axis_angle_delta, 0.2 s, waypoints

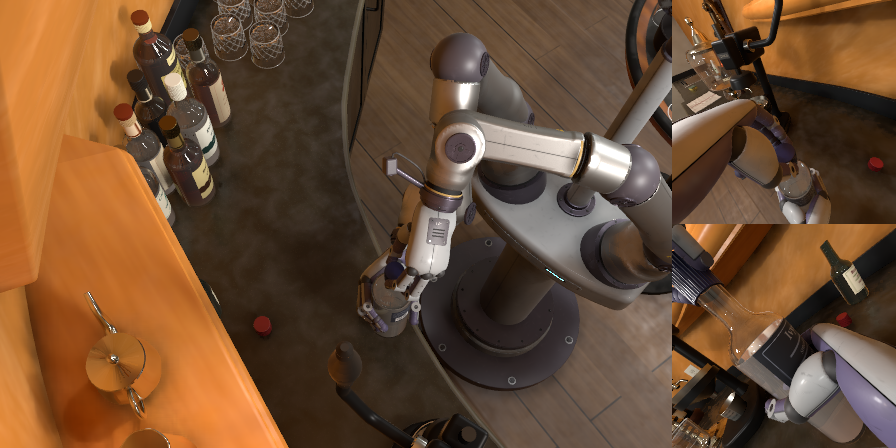R 551 -72 1029, 54 82 -18, 84 -55 0, 41, tips 16 12 136, 24 72 137, 6 67 137, -14 77 133. L 530 -100 1191, 29 -22 -93, -67 -74 -3, 24, tips 17 -29 137, 24 -69 138, 5 -71 137, -11 -28 70. Camera 858 116 2199, -29 -31 -90, -71 71 -2

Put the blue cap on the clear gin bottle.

right position: -0.1 -0.1 0.0; rotation: 0.26 0.53 -0.81 0.3; gripper: 2.5; thumb: 0.3 2.9 -0.4; index: -0.1 -1.6 -0.4; middle: 0.0 -0.8 -0.4; ring: 0.1 -0.6 -0.1
left position: 0.0 0.0 -0.3; rotation: 0.31 -0.95 0.03 0.1; gripper: 0.9; thumb: 0.0 -2.5 -0.8; index: -0.1 0.9 -0.3; middle: 0.0 1.4 -0.7; ring: 0.0 0.0 0.0
